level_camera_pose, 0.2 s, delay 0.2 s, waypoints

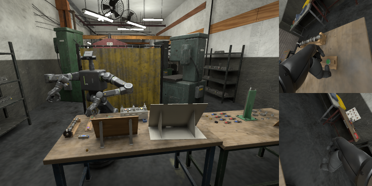R -785 388 1155, -8 99 8, -68 0 -73, 18, tips 17 24 107, 17 70 108, 6 43 74, -10 40 66, -22 39 60. L -477 561 1211, 7 99 -8, 74 0 68, 20, tips 17 -22 107, 17 -72 107, 6 -44 74, -10 -40 66, -22 -39 60. Base. Camera 590, 0 26 97, 100 1 0
R304597539492599508432500427018t500500500i500500500m500500500r500500500l500500500 L381640553507599492574500568020t500500500i500500500m500500500r500500500l500500500 B500500500

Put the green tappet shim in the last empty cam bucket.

R304597539492599507432500426019m500500498r500499499l500499499 L381644553507599492574500568020t500499500m500500499r500499499l501500500 B500499500
